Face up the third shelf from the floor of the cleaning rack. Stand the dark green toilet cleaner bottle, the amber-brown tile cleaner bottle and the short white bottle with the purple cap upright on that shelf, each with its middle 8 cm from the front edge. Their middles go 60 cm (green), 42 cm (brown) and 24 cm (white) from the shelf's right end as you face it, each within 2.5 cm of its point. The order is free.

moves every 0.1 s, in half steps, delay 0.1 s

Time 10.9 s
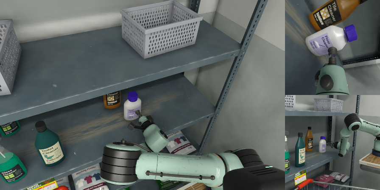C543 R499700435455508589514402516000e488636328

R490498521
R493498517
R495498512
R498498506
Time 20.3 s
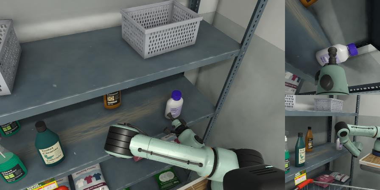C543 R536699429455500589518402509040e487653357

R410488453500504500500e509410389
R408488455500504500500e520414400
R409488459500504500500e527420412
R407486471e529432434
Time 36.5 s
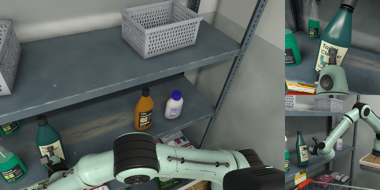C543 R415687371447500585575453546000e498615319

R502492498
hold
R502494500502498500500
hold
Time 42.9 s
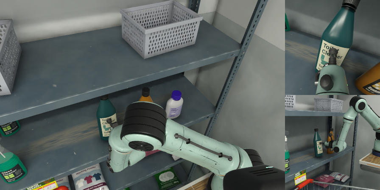C543 R467690410441500581571452552000e502604334

R507508491
R507508487
R507512483
R507512481
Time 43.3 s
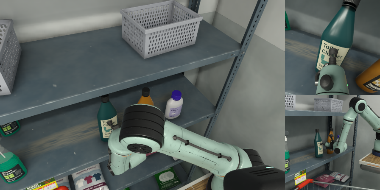C543 R468691408441499581571452551000e502605333

R507512483
R505512486
hold
hold
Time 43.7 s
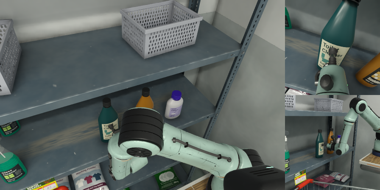C543 R470693404441499581571452551000e501607332

R500504498
hold
R500506498498498500530
hold
hold
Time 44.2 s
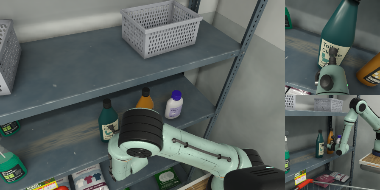C543 R470693404441499581571452552000e501607332

R500504500
R502500500500500500500
hold
R502498498
R509498487e501500486
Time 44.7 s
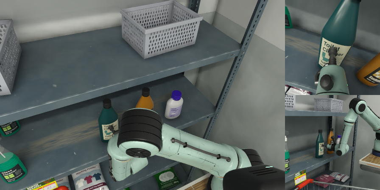C543 R470694404441500580571452552040e501607332

R518498471
R520496450
R517492432
R510490423
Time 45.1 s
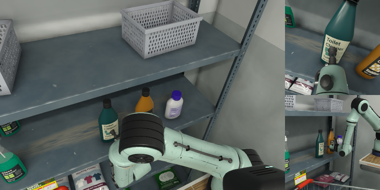C543 R473694396441500580571452552040e501606328

R502488422e520482452
R499490436e517486459
R498492454
R500494474
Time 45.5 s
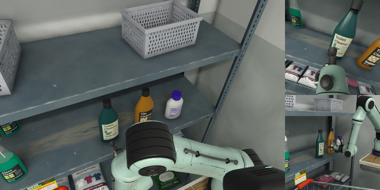C543 R474692381441500580571452552040e506603318

R501496486
hold
hold
hold
R503500512500504500460
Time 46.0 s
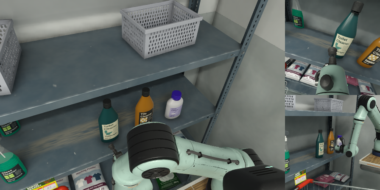C543 R473691378441500580571452552040e507602317

R506500528500508500500
R510502545500512500500
R511502559500514500500
R507502568500514500500
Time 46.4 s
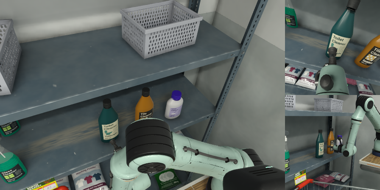C543 R474692386446500584574452547000e505603320

R501502566500512500500
R492500557500508500500e490510527
R487498545
R488498531
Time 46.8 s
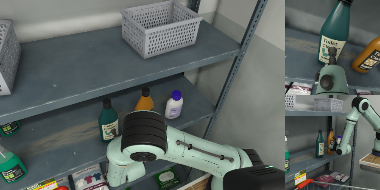C543 R473693399453500588577452541000e503605328

R492498521
R491498515
R495498512
R499498508
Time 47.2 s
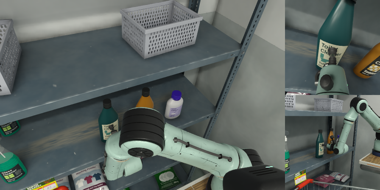C543 R470693404453500588577452541000e502606331

R500496504
R502492498
R504484494
R505476492
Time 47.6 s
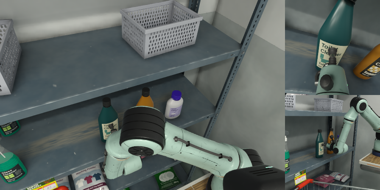C543 R470692405453500588577452541000e502605332

R505474492
R506476494
R504480494502500502500
R504484496
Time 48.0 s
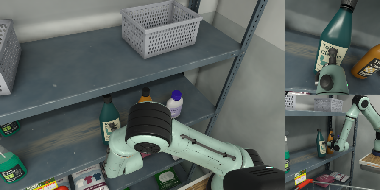C543 R471688403453501588577452542000e505601331

R504488496
hold
R502494498
hold
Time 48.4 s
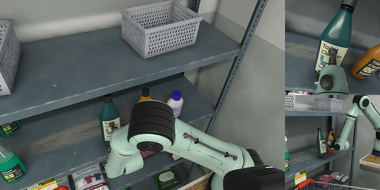C543 R471686402453500588578452541000e506599330

hold
R502496500
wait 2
R498496504502496502500
R497496512502492502500
R492498523502488500500
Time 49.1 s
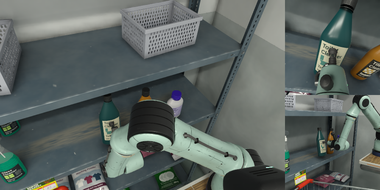C543 R471686403451500587577453543000e506599331

R488502529502488500500e491512513
R488504531e489514513
R490504527e491514513
R493504517
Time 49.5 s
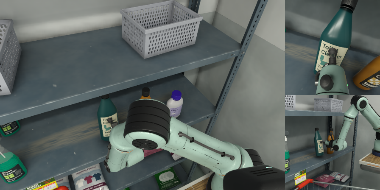C543 R468687410446500584574452547000e505601334

R498506506
R502508500
R504508496
R506506494
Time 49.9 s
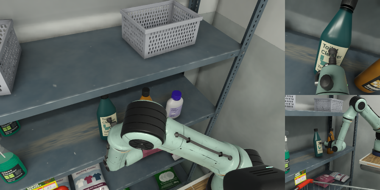C543 R467689411446500584574452547000e503604335

R507506491
R507506487
R507510481
R506512479
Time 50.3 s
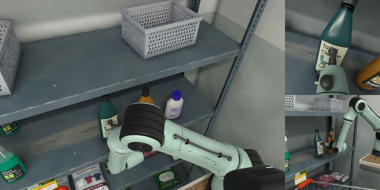C543 R469691409446499584574452547000e502605334

R506512479
R507512481
R505510484
R501508492
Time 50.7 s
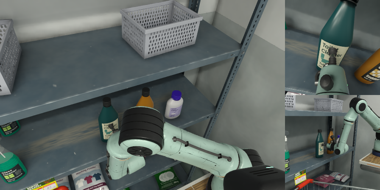C543 R470693404446498584574452546000e501606332

hold
hold
R500504500498498498530
hold
R500504500498500500500
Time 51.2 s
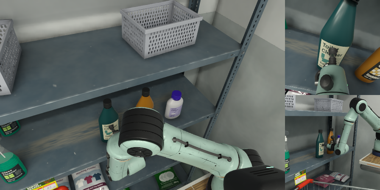C543 R470693404446499584574452547000e501606332

hold
R502500498
hold
R505498492
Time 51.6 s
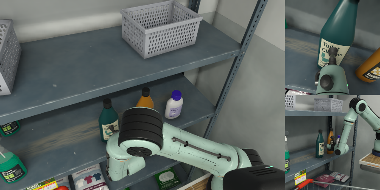C543 R470694404446500584574452547040e501606332

R514498479e503498484
R525496462e506494471
R536494445
R543492432
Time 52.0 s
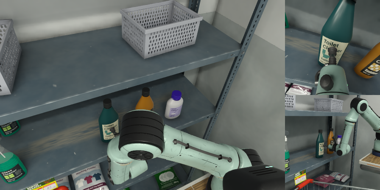C543 R473694399446500584574452547040e502606329

R545488430
R539490439
R530492454
R520494468e508496475
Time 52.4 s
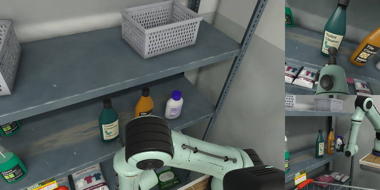C543 R482692385446500584574452547040e505602321

R513496483
R505498492
hold
hold
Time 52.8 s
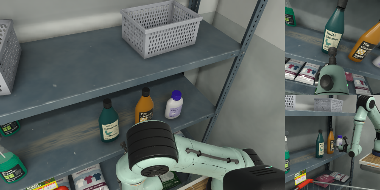C543 R485691381446500584574452547040e506602318

hold
hold
hold
hold
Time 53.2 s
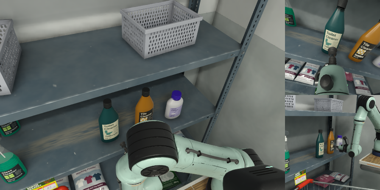C543 R485691381446500584574452547040e506602318

hold
hold
hold
hold
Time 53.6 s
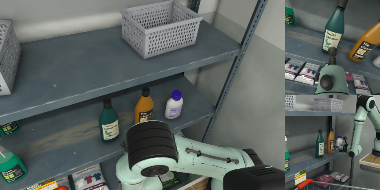C543 R485691381446500584574452547040e506602318

done
